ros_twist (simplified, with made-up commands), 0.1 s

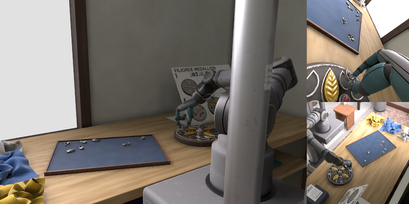R 504 -221 56, 1 2 -100, 69 72 2, 6, tips 13 26 104, 13 53 105, 5 37 60. Base. Camera -282 471 373, 80 -56 -21, -57 -82 0

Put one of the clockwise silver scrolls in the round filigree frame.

twist: {linear: {x: 0.000, y: 0.000, z: 0.000}, angular: {x: 0.00, y: 0.00, z: 0.00}}
gripper: {position: 0.003}
thumb: {thumb_x: 0.000, thumb_y: 0.000, thumb_z: 0.000}
index: {index_x: 0.000, index_y: 0.000, index_z: 0.000}
middle: {middle_x: 0.000, middle_y: 0.000, middle_z: 0.000}
cmd_vel: {linear: {x: 0.000, y: 0.000}, angular: {z: 0.00}}
